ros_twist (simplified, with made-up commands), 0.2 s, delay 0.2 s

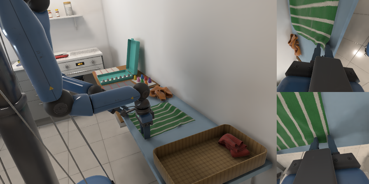R 415 -159 14, 0 3 -100, 0 -100 -3, 33. L 392 64 26, 68 0 -73, -73 0 -68, 18. Base. Camera 199 -833 540, 27 88 -40, 94 -34 -11

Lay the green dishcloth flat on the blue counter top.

right_twist: {linear: {x: 0.029, y: 0.000, z: 0.089}, angular: {x: -0.10, y: 0.01, z: 0.26}}
right_gripper: {position: 0.036}
left_twist: {linear: {x: 0.030, y: 0.000, z: 0.100}, angular: {x: 0.02, y: 0.99, z: 0.02}}
left_gripper: {position: 0.023}
cmd_vel: {linear: {x: 0.000, y: 0.000}, angular: {z: 0.00}}
